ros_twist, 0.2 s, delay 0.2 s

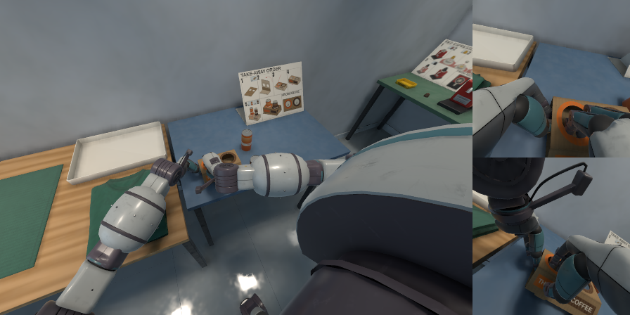R 560 -250 56, 27 -7 -96, 92 -28 28, 27, tips 21 34 152, 29 83 154, 6 81 153. L 623 -226 18, -21 -59 -78, -96 -2 27, 0, tips 22 -44 155, 26 -57 153, 9 -56 79. Base. Head -38 50. Camera 118 -46 720, 51 -40 -76, -62 -79 0

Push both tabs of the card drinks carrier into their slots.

right_twist: {linear: {x: 0.005, y: -0.004, z: -0.010}, angular: {x: -0.11, y: -0.50, z: -0.03}}
right_gripper: {position: 0.010}
right_thumb: {thumb_x: 0.000, thumb_y: 0.000, thumb_z: 0.000}
right_index: {index_x: 0.000, index_y: 0.000, index_z: 0.000}
right_middle: {middle_x: 0.000, middle_y: 0.000, middle_z: 0.000}
left_twist: {linear: {x: 0.000, y: 0.000, z: 0.000}, angular: {x: 0.00, y: 0.00, z: 0.00}}
left_gripper: {position: 0.000}
left_thumb: {thumb_x: 0.000, thumb_y: 0.000, thumb_z: 0.000}
left_index: {index_x: 0.000, index_y: 0.000, index_z: 0.000}
left_middle: {middle_x: 0.000, middle_y: 0.000, middle_z: 0.000}
cmd_vel: {linear: {x: 0.000, y: 0.000}, angular: {z: 0.00}}
head: {pan: 0.00, tilt: 0.00}
